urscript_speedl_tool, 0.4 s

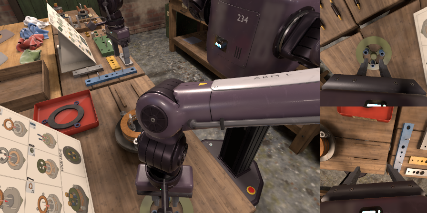R -175 365 728, 0 100 0, -60 0 80, 80. L -8 468 190, 0 100 0, -100 0 7, 32. Base. Camera 537, -3 66 75, 100 5 0

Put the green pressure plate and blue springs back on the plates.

speedl(in_tool([0.000, 0.000, 0.000, 0.00, 0.00, 0.00]), a=5) # right
rq_move(69) # right
speedl(in_tool([-0.003, -0.001, 0.044, 0.00, 0.00, 0.00]), a=5) # left
rq_move(182) # left
set_base([0.000, 0.000, 0.000])
